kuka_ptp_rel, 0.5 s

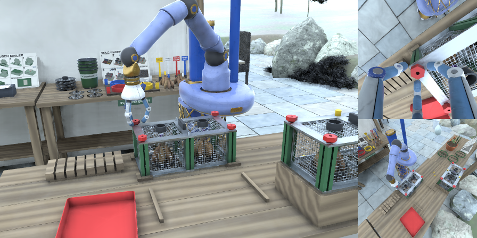R joints 49 42 -15 88 12 52 -93, 323 -451 167, -1 0 -100, 91 43 -1, 47, tips 0 -32 146, 27 15 147, -28 16 147. Torso joints 581. Base. Camera 1537 -595 584, -91 24 -33, 27 96 -3

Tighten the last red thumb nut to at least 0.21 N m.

PTP_REL {A1 3.89, A2 -0.21, A3 5.78, A4 -0.22, A5 -4.74, A6 -0.28, A7 -20.00}
GRIP(15.2)
SET_thumb({thumb_x 0.0, thumb_y 18.4, thumb_z -4.2})
SET_index({index_x -21.1, index_y -12.0, index_z -6.9})
SET_middle({middle_x 20.8, middle_y -12.1, middle_z -6.9})
